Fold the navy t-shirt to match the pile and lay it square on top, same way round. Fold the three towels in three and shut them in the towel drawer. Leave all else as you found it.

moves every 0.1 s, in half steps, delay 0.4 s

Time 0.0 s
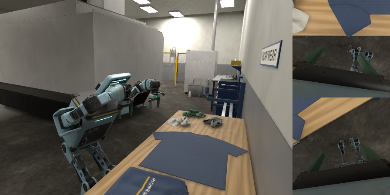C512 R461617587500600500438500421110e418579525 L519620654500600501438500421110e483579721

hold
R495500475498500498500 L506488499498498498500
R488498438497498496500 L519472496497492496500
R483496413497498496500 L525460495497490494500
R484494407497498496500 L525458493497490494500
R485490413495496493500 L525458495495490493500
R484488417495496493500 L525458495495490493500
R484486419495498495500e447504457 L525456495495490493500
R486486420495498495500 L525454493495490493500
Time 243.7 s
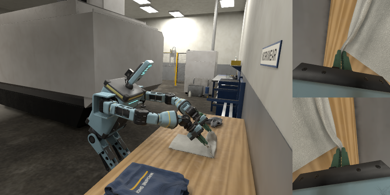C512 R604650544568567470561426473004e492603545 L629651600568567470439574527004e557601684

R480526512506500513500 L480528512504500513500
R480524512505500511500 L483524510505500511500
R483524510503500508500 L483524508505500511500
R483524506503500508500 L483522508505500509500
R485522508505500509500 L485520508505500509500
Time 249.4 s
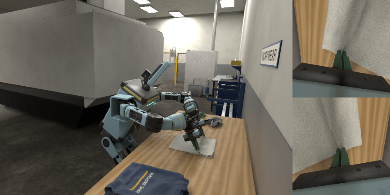C512 R592661550539590482583457464004e512601511 L618663607540590483417543536004e595599691

R500502502514500532500 L498502502514500532500e497498461
R500502502514500532500 L498502502516500532500
R498502502514500532500 L498502502516500532500
R498502500512500530500 L496502501512500530500
R498502500508500519500e521498527 L496502501508500519500
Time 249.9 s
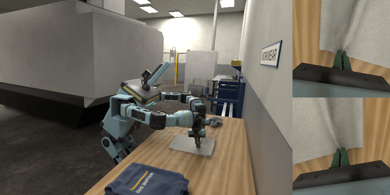C512 R593659550513599495590486460004e518599517 L618660607513599494409514540004e594598684

hold
L500500500
hold
hold
hold
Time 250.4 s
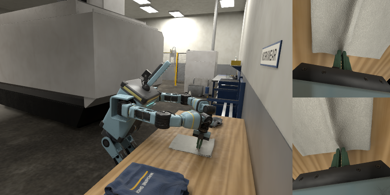C512 R593659551487599506590515460004e526601526 L618661607486599506409485540004e593600673

hold
R498510502501500504500 L496510501501500504500
R496520503503500506500 L494520503503500506500
R494520503503500506500 L496520501503500506500
R496514501501500504513 L496512501501502506513
L496506501
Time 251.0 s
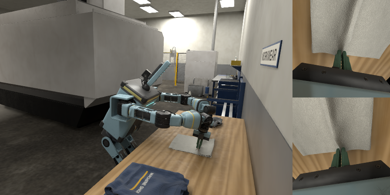C512 R593659551487599506590515460004e526600526 L618661607486599506409485540004e592600673

R498502502500500502500
hold
R500500500500500500517 L500500500500498500517
hold
hold
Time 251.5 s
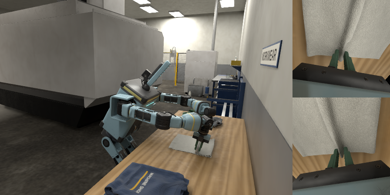C512 R592663551483598508590519460017e527603527 L617664608482598508411480540017e592602671

hold
R500496500 L500498500
R498478500499500496500 L500478500499500494500
R498456502495500491504 L498456502497500490504
R494442503496500487500 L494442503496502487500
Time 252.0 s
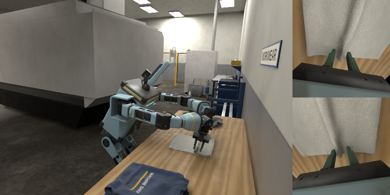C512 R591663551482598508590519460034e527603527 L617664608482598508410480539034e592602671

R491442505496502487500 L491442505496498487500e506464529
R489456505497514492500e482472480 L489456507495486491500e507468527
R485474506499526496500e482478482 L485474508497474496500
R483482510498532498500 L483482508499468496500
R478486511498534498500 L481486510499468496500
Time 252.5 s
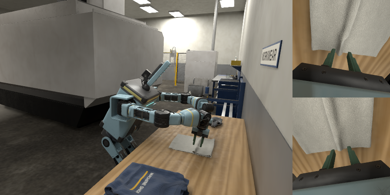C512 R590653552489599505591512460038e525599523 L616655608489599505409488540038e593598675

R476486513499534496500 L476486511498468498500
R474488513499532496500 L474488515498468498500
R474488515499532496500 L474490515497468496500
R472490515499532496500 L472490515497468496500
R470492514499532496500 L470492516499468496500
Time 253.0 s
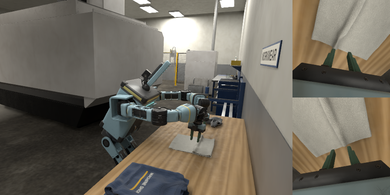C512 R586647554495600504577507437038e520594518 L611648611494600501401494516038e594592683

R468492516500532498500e482486486 L470492516498468498500
R470494514500532498500e482488486 L472494515498466498500
R470496514499532496500 L472496515499466496500e499490524
R470498514499532496500 L472498515499468496500e498486518
R472496515499532496500 L472496515499468496500
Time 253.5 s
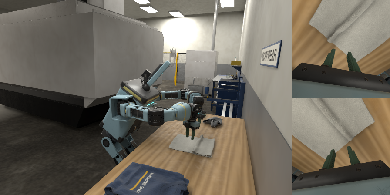C512 R578644558501600503555502417038e514592513 L603645615498600497401497485038e594591691

R474498513499532496500 L474498513496470498500
R472506513500532498500 L472506515496470498500
R474500513501530496500 L474502513496470498500
R472500513501530496500 L474502511496470498500
R472502511501530496500 L474502511496470498500
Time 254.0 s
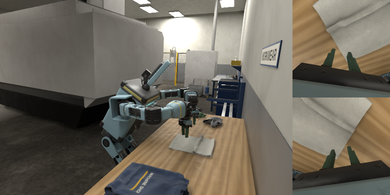C512 R570643562506600501527500404038e510589510 L595644619503600496410500455038e594588697

R474504513501530496500 L474504513497470496500
R474506513499530496500 L474506513497470496500
R472506513499530496500 L474506511496470498500
R472508511501530496500e494494497 L474508511496468498500e499492506
R472508511501530496500 L472510513496470498500e498494500
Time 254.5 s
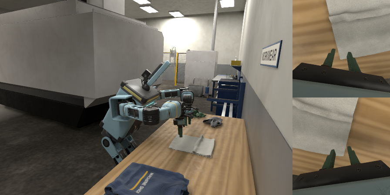C512 R562643566510600499498499400038e507590508 L588645622507600494427501432038e594588701

R472508513501530496500 L472510513496470498500
R474510511501528496500 L476510511496472498500
R485508506500518498500 L485506506498482498500
hold
hold
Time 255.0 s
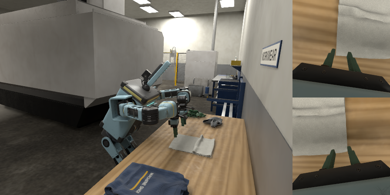C512 R555645569513599495469500405038e506589507 L580647626512599493450500414038e593588703

R500500500
R498504502 L500504500
R496520503497500494500 L494522499497500494500
R496538503494500487500 L488540498494500487500
R495544505492500483500 L486546498492500483500
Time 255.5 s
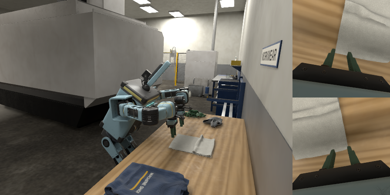C512 R552647570514599494459500409038e506590507 L577648627514599494459500409038e593588702

R495544505492500483500 L486542498492500483500
R496538503494500483500 L488540498492500483500
R496534501494500485500e504518502 L492536499492500483500
R498530502492500485500e508512503 L494530499492500485500
R499528504494498485500 L496528499494500485500
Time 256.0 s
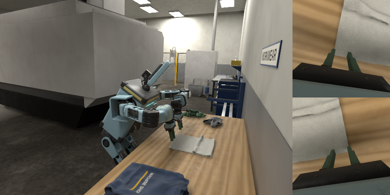C512 R551655571523597489459500409038e506593507 L575656627523597490459500409038e594592701

R498526502495500489500 L498526500495500491500
R498522500499500496500 L498524500
R498520502 L500522502500500500500e499508496
R498518500 L500520500
R498516500 L498516500
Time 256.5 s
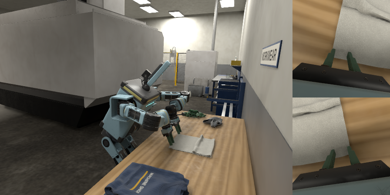C512 R551663572537592484459500409038e508599508 L573665626537592484459500409038e594598698

R500514500 L498514500
hold
hold
hold
R500508500500500502495 L500508500502500500495
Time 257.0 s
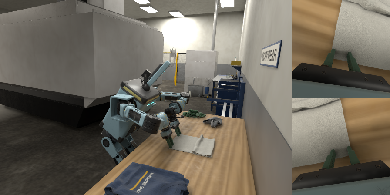C512 R550668572538591483459500409038e508602508 L572670627537591483459500409038e594602697

hold
hold
hold
hold
hold
hold
